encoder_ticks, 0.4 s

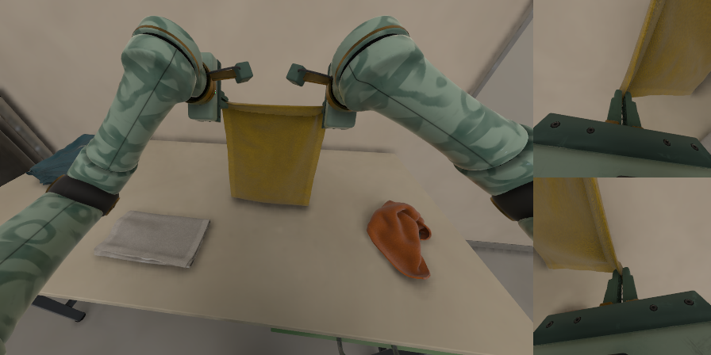R joints 96 22 -62 108 78 -124 19, 598 -78 1202, 87 1 -49, 49 0 87, 4. L joints 80 27 -39 115 76 -130 4, 599 170 1204, 87 0 -49, -49 0 -87, 4. Torso joints 296. Base. Head 7 40. Camera 168 10 1341, 76 9 -64, 12 -99 0
3144,2301,1342,3282,2935,641,2259,4,2960,2358,1601,3356,2911,564,2093,4,296,0,0,2048,2128,2503

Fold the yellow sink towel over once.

3174,2321,1305,3342,3148,536,2414,3,2997,2417,1543,3419,3160,433,2297,2,296,0,0,2048,2129,2503
